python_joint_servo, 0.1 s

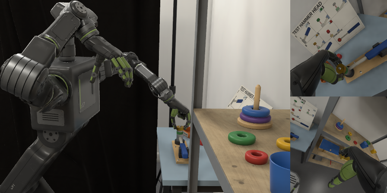R joints 133 63 -66 133 -67 109 -105, 269 -220 424, 0 0 -100, 100 -1 0, 96, tips 15 -12 123, 21 106 124, 4 106 125, -13 107 122, -28 104 102. L joints 97 80 -114 126 -136 60 -107, 428 337 97, 0 0 -100, -98 -19 0, 29, tips 15 -23 125, 24 -67 125, 7 -66 125, -10 -42 56, -22 -41 51. Torso joints 408. Base. Camera 591 -1173 636, -21 94 -25, 98 22 1
right.servo_j([2.319, 1.100, -1.153, 2.316, -1.176, 1.909, -1.839])
right.gripper.move(0.096)
right.move_thumb(0.015, -0.012, 0.123)
right.move_index(0.021, 0.106, 0.124)
right.move_middle(0.004, 0.106, 0.125)
right.move_ring(-0.013, 0.107, 0.122)
right.move_little(-0.028, 0.104, 0.102)
left.servo_j([1.689, 1.388, -1.983, 2.207, -2.374, 1.048, -1.860])
left.gripper.move(0.029)
left.move_thumb(0.015, -0.023, 0.125)
left.move_index(0.024, -0.067, 0.125)
left.move_middle(0.007, -0.066, 0.125)
left.move_ring(-0.010, -0.042, 0.056)
left.move_little(-0.022, -0.041, 0.051)
torso.move(0.408)
base.move(0.000, 0.000, 0.000)

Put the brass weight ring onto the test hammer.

left.servo_j([1.688, 1.384, -1.981, 2.208, -2.375, 1.058, -1.846])
left.gripper.move(0.031)
left.move_thumb(0.015, -0.021, 0.125)
left.move_index(0.024, -0.069, 0.125)
left.move_middle(0.007, -0.068, 0.125)
left.move_ring(-0.010, -0.041, 0.056)
left.move_little(-0.021, -0.040, 0.052)
